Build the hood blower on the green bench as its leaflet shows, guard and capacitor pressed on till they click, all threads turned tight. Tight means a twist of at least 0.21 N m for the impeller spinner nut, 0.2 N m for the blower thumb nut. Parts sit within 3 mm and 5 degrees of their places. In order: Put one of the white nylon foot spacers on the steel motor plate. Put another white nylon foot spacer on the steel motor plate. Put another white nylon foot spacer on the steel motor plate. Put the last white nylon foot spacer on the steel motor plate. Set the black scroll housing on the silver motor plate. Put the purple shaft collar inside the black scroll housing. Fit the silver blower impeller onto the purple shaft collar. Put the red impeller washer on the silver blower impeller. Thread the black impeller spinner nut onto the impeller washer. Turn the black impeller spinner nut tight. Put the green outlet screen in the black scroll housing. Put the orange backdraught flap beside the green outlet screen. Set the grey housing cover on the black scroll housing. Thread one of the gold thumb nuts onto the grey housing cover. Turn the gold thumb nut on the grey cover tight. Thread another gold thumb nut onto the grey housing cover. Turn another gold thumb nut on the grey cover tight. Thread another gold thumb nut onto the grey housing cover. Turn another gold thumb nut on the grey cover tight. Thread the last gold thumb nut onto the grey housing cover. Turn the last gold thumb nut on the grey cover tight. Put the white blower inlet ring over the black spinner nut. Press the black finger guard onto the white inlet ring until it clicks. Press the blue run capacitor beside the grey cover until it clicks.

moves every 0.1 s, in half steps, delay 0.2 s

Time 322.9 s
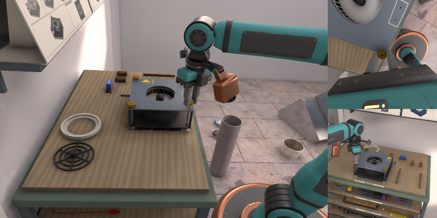C534 R532606421500600500580500560025

R502510499
R502512499
R502508499
R503506501
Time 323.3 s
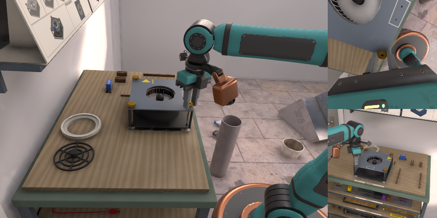C534 R532608421500600500580500560025

hold
R502498499
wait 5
R503498501500508500500
R503498501500546500500
R503498501500590500500
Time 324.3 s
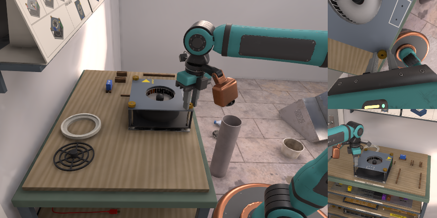C534 R532609421500600500580500560025

R503498501500620500500
R503498501500632500500
R503498501500634500500
R503498501500636500500
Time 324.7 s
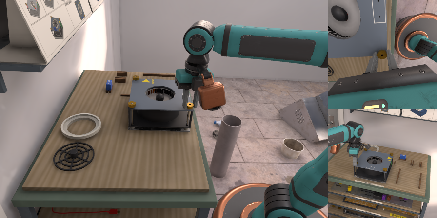C534 R532609421500600500599500512025

R504498500500634500500
R504498500500634500500
R504498500500634500500
R504498500500636500500
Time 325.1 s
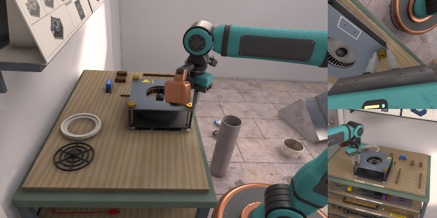C534 R532609421500600500576500435025

R504498500500636500500
R506498498500636500500
R506498498500636500500
R506498498500636500500
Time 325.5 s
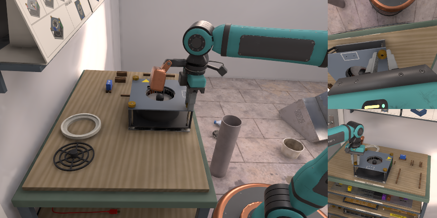C534 R532609421500600500504500400025

R506498498500634500500
R505498497500634500500
R505498497500634500500
R505498497497636499500
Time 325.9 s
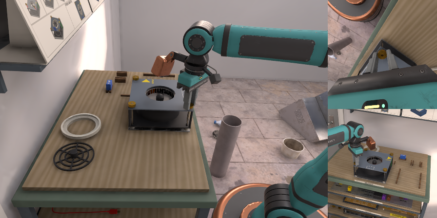C534 R532609422500600501429500429025

R505498497498636501500
R504498495498636501500
R504498495500634500500
R502498496499634498500
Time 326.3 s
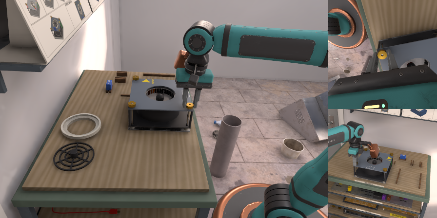C534 R532609422500600500400500504025

R502500496500634500500
R502500496500636500500
R502500496498636501500
R502500496498628501500
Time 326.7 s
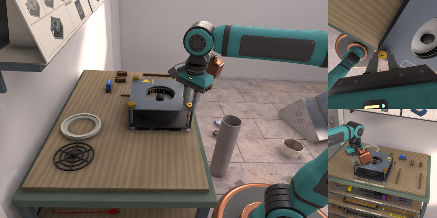C534 R532609422500600501435499576025

R501500497498588501500
R501500497500546500510
hold
R502498499
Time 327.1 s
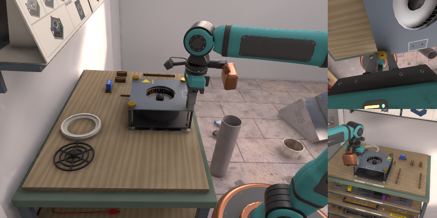C534 R532609421500600501497499600025

hold
hold
hold
R502498499500454500500
R502498499500410500500
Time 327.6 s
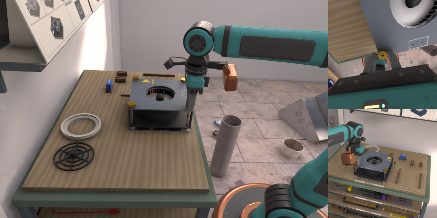C534 R532609421500600501501499600035

R502498499500376500500
R502498499500370500500
R503498501500368500500
R503498501500368500500
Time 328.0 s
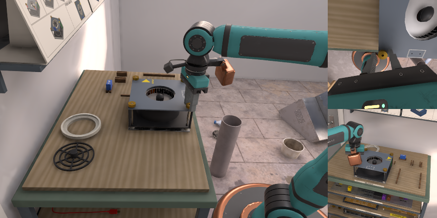C534 R532609421500600500459500591035

R503498501500368500500
R502498499500368500500
R502498499500370500500
R502498499500370500500
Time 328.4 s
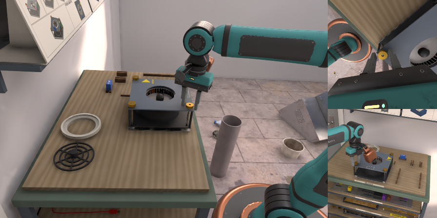C534 R532609421500600500406500533035

R502498499501370502500
R502498499501368502500
R503498501500368500500
R503498501500368500500
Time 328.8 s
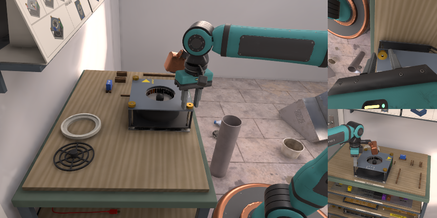C534 R532609421501600500411501455035

R503498501498368501500
R502498499498370501500
R502498499500370500500
R502498499500370500500
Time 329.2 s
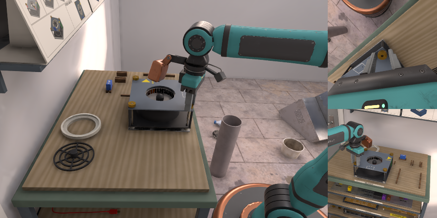C534 R532609421500600500471500404035

R503498501500368500500
R503498501500368500500
R503498501500368500500
R502498499499368498500
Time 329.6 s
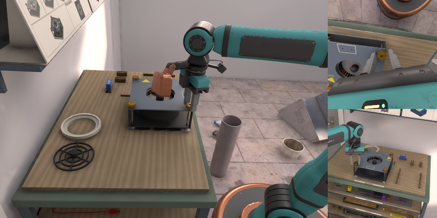C534 R532609421500600500549500413035

R502498499499368498500
R500498500499370498500
R502498499500370500500
R502498499500370500500
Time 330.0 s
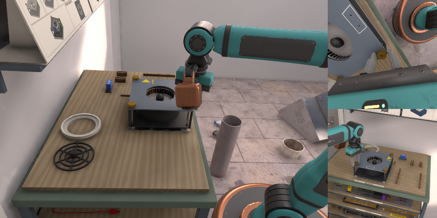C534 R532609421500600500597500475035

R502498499500368500500
R503498501500376500500
R501498502500414500500
R503498501500456500500
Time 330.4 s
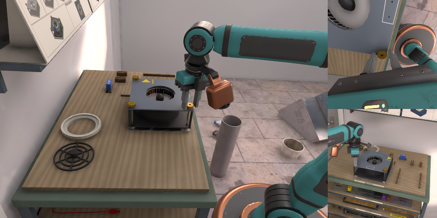C534 R532609421500600500585500553035

hold
R502498499502498499485
hold
hold
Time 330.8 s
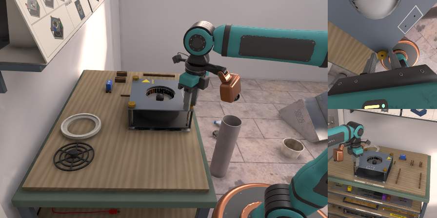C534 R532609421500600500559500581035

hold
hold
R502498499500500500493
R502498499500500500504
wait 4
R502498499500546500500
R502498499500590500500
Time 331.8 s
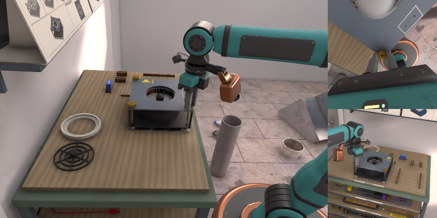C534 R532609421500600500559500581024

R502500499500624500500
R502500499500630500500
R503500501500632500500
R503500501500632500500
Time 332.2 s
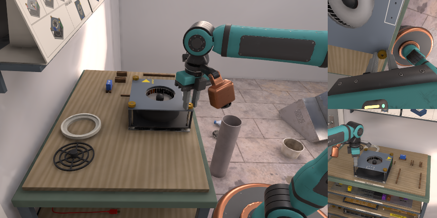C534 R532609421500600500592500540024

R503500501500630500500
R503500501500630500500
R504500500500632500500
R504500500500632500500
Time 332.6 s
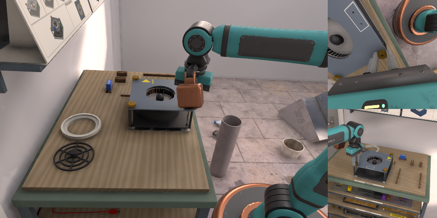C534 R532609421500600500592500462024

R504500500500632500500
R504500500500630500500
R503500498501632502500
R503500498501632502500
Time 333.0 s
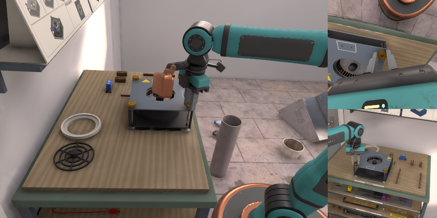C534 R532609421500600500536500407024

R503500498500632500500
R503500498500630500500
R503500498500630500500
R503500498500632500500
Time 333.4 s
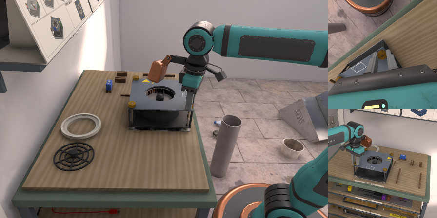C534 R532609421500600500458500409023

R503500498500632500500
R503500498500632500500
R503500498500632500500
R503500498500632500500
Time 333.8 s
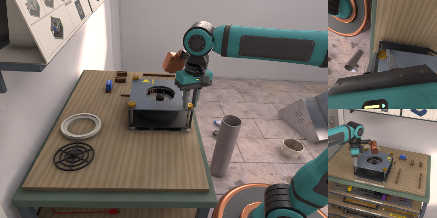C534 R532609421500600500405500468023

R503500498500632500500
R503500498500630500500
R503500498500630500500
R503500498500630500500
